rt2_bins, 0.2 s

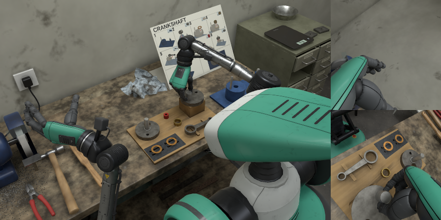R 585 -240 112, -1 -34 -94, -24 91 -33, 11, tips 15 30 124, 15 66 125, 7 45 63, -10 43 56, -21 40 52. L 507 304 422, 94 -31 17, -29 -95 -11, 96, tips 15 12 123, 21 -106 124, 4 -106 125, -13 -107 122, -28 -104 102. Base. Camera -171 461 938, 60 -46 -66, -63 -77 -3

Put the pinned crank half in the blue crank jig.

0 127 128 130 128 128 128 255 128 128 128 128 128 128 128 128 128 128 128 128 129 127 129 128 128 128 128 128 128 0 128 128 128 128 128 128 128 128 128 128 128 128 128 128 128 128 128 128
